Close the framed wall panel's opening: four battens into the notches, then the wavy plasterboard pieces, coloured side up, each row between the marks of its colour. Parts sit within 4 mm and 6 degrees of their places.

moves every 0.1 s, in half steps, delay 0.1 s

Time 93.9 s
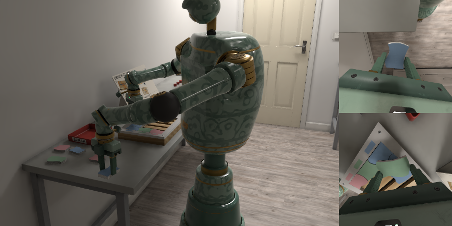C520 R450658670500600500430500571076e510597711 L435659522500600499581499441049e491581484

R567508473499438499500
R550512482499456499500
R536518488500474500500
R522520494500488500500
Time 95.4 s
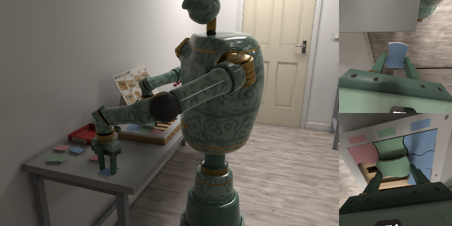C520 R465664664501600500406501534076e521600710 L435659522500600499581499441049e491581484

R507500510
R503502506
R500504503
R501506501
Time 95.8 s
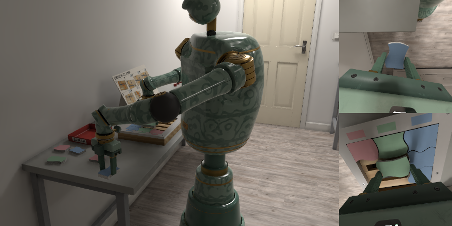C520 R466665666501600500406501534076e523601709 L435659522500600499581499441049e491581484

R503506500
R501508499
R496508499
R493508499
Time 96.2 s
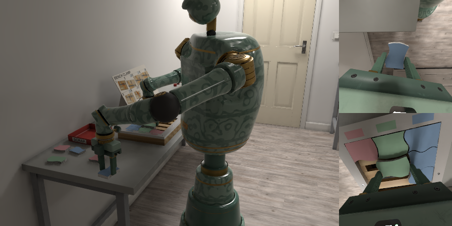C520 R466667666501600500406501534076e523602709 L435659522500600499581499441049e491581484

R494504500
hold
hold
hold
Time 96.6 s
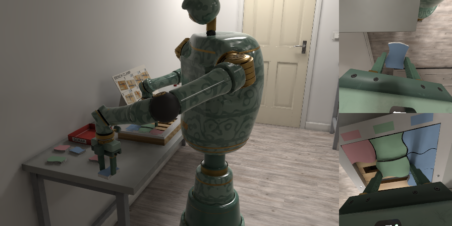C520 R465667666501600500406501534076e522602709 L435659522500600499581499441049e491581484

R501500499500500500514
hold
hold
hold
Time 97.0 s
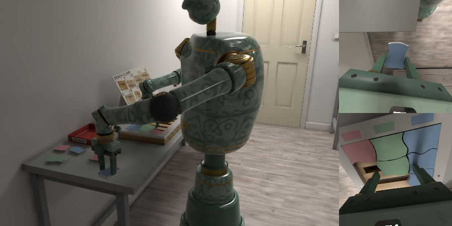C520 R465668666501600500406501534090e522602709 L435659522500600499581499441049e491581484

R500490500
R499474499
R488462483500506500500
R471460461500518500500
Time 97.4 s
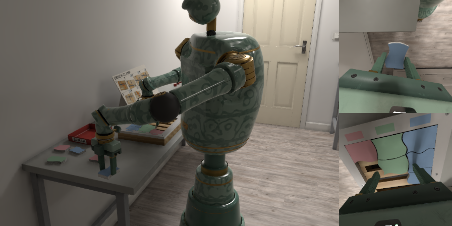C520 R464663665500600499407501536090e519600710 L435659522500600499581499441049e491581484

R453468442500530500500e402492498
R440480426500544500500e392516477
R433490417500554500500e397546452
R428494407499560501500e402562432
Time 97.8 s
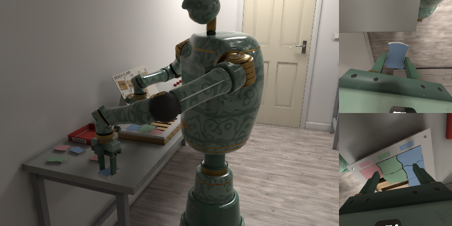C520 R452658650501600500421501562090e498603706 L435659522500600499581499441049e491581484

R425496401500564503500e406562416
R425498401500568503500e413552409
R424500400499570501500e417540404
R424500400497570503500e421530400
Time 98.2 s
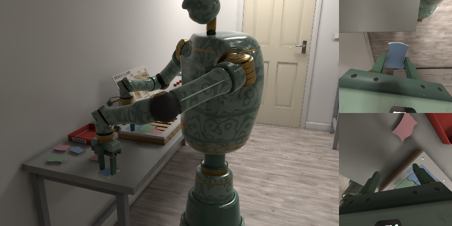C520 R439658632501600500454500589090e483612692 L435659522500600499581499441049e491581484

R425500401497570503500e431522398
R424500400499570501500e437514393
R424502400500566503500e444506388
R425506401499560504500e453502387
